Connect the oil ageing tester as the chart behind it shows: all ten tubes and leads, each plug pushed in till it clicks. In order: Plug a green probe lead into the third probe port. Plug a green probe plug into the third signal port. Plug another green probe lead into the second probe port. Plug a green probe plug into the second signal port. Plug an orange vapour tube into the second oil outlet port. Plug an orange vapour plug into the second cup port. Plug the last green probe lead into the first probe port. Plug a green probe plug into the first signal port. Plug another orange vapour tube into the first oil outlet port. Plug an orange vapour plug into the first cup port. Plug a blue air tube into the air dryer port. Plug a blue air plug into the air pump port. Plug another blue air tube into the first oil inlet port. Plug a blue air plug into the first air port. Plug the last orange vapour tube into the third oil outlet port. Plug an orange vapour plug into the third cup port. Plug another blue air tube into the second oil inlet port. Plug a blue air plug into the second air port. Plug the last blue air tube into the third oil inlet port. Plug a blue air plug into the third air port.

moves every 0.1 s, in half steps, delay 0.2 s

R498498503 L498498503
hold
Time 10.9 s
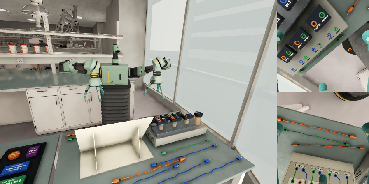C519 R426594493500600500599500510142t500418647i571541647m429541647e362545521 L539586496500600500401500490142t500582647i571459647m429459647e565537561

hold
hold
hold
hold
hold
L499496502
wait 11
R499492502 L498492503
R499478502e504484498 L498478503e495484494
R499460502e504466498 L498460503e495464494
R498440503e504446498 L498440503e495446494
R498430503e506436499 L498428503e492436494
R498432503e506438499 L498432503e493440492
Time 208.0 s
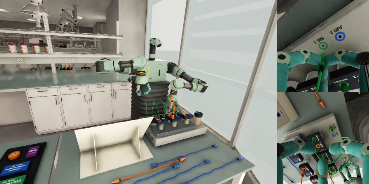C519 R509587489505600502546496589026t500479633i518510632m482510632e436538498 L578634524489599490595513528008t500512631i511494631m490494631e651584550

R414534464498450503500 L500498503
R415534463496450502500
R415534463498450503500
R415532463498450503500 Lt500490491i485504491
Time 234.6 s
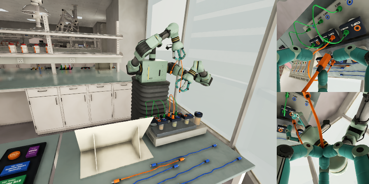C519 R590523531540591512587458526000t500492633i507504633m495505632e512504497 L591582516447584488580554525038t500527633i523486633m476486633e666571562

hold
hold
hold
hold
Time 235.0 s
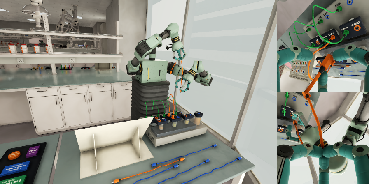C519 R590523531540591512587458526000t500492633i507504633m495505632e512504497 L591582516447584487580554525038t500527633i523486633m476486633e666571562

hold
hold
hold
hold
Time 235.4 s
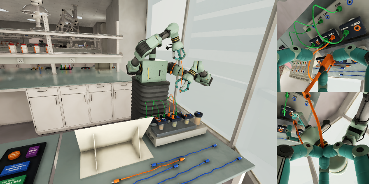C519 R590523531540591512587458526000t500492633i507504633m495505632e512504497 L591582516447584487580554525038t500527633i523486633m476486633e666571562

hold
hold
L496498499t500495500i496503500m504503500
L495498496
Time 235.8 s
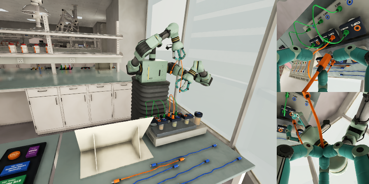C519 R590523531540591512587458526000t500492633i507504633m495505632e512504497 L591582516447584487580554525038t500527633i523486633m476486633e666571562

L495500494i496503500m504503500
L495498496t500497500i496503500m504502500
Lt500497500i496502500m504502500
Lt500497500i496502500m504502500
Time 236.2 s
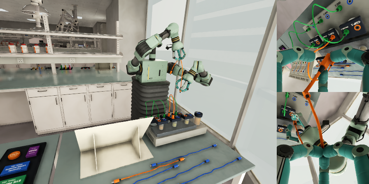C519 R590523531540591512587458526000t500492633i507504633m495505632e512504497 L591583515447584488580554525026t500521633i518490633m481489633e665571561

Lt500497500i495502500m504502500
Lt500496500i496502500m504502500
Lt500496500i496503500m504503500
Lt500496500i496503500m504503500
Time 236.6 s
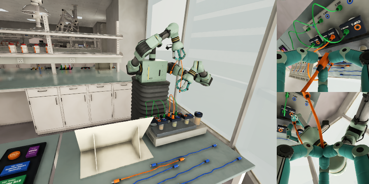C519 R590523531540591512587458526000t500492633i507504633m495505632e512504497 L591582515447584487580554525016t500517633i513492633m486492633e665571561

Lt500496500i496503500m505503500
Lt500498500i500500499m500500499
Lt500495495i491504493m509505493
Lt500489490i483509485m517509485
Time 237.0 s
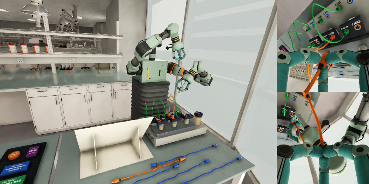C519 R590523531540591512587458526000t500492633i507504633m495505632e512504497 L591582515447584487580554525011t500514634i512494634m488493634e665571561

Lt500485487i478511480m522512480
Lt500485489i480510483m520511482
R496500499 L498500499501500498500
R490510493500502500500 L501504488502500494500t500486489
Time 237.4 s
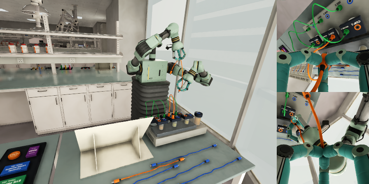C519 R590523531540591512587458526000t500492633i507504633m495505632e512504497 L591582515447584487580554525008t500513632i510495631m489494631e665571561

R483524482 L505512471503500487500
R471548465500504500500 L511524446505500476500
R462570448 L517536422506500466500
R453586436500504500500 L523544404509500459500
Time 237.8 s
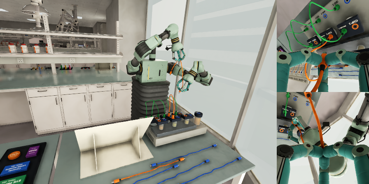C519 R588526529540591512587458525000t500492633i507504633m495505632e509507494 L592584511452587489583549526008t500513632i510495631m489494631e664568559

R450592431500504500500 L524548397509500456500
R450594431500504500500 L526552397509500456500
R450594434500504500500 L526558401506500462500
R450596434499504502500 L524566410503498470500
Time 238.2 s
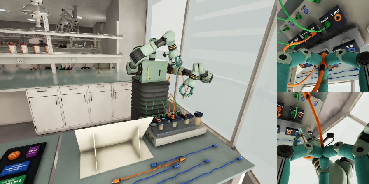C519 R581541518541591511588458523000t500492633i507504633m495505632e500518487 L597593495472596494592528528008t500513632i510495631m489494631e657559548

R453596433499504502500 L514572423
R451596432499504502500 L496570439500500490500
R454596432500504500500 L482562458
R451596432500504500500 L474546475
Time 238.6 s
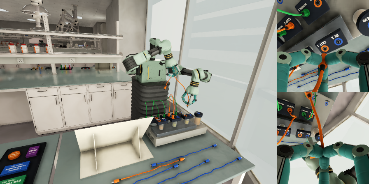C519 R574556506541591510588458521000t500492633i507504633m495505632e488531482 L600604481485599496595515529008t500513632i510495631m489494631e649558540

R453594433500506500500 L477530487
R452592435
R458584440 L493504500
R467568452497504500500
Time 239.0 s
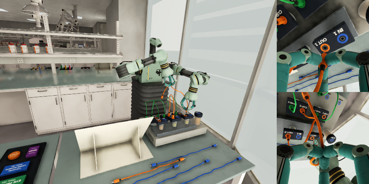C519 R565574494541591509589458519000t500492633i507504633m495505632e477542481 L596611478486599496595515528008t500513632i510495631m489494631e644562537

R477546467 Li480509484
R489524484
hold
R499500502500500500500
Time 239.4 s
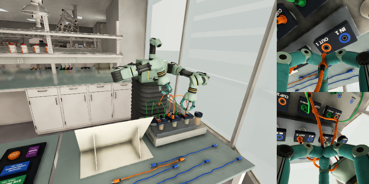C519 R561582488541591508589458518000t500492633i507504633m495505632e470549482 L596611477486599496595515528008t500513632i510495631m489494631e644562537

R500498503
hold
hold
hold
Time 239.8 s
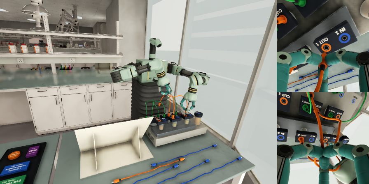C519 R561582488541591508589458518000t500492633i507504633m495505632e470549482 L596611477486599496595515528008t500513632i510495631m489494631e644562537

hold
R505496504 L502496504
hold
Lt500485488i480509485
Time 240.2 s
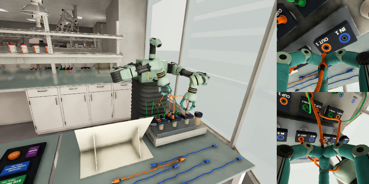C519 R561582488541591508589458518000t500492633i507504633m495505632e470549482 L596611477486599496595515528008t500513632i510495631m489494631e644562537

hold
hold
hold
hold
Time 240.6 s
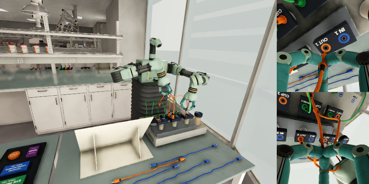C519 R562582488541591508589458518000t500492633i507504633m495505632e471549482 L596611477486599496595515528008t500513632i510495631m489494631e644562537

hold
L500504503500500497500
L500510503
L500514503
L499514504
